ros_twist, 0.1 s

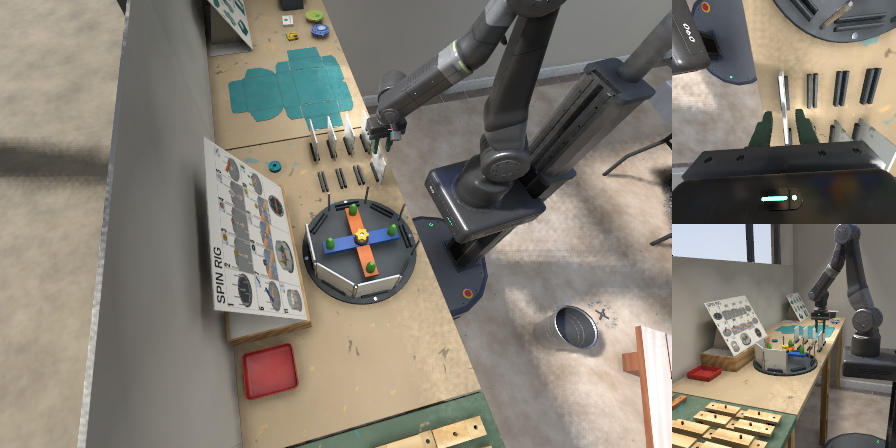R 316 -212 129, 0 0 -100, 100 -8 0, 32. Base. Camera 692 405 917, -17 -45 -88, -95 31 2

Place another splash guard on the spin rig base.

twist: {linear: {x: -0.003, y: 0.005, z: -0.078}, angular: {x: 0.00, y: 0.00, z: 0.00}}
gripper: {position: 0.032}
cmd_vel: {linear: {x: 0.000, y: 0.000}, angular: {z: 0.00}}
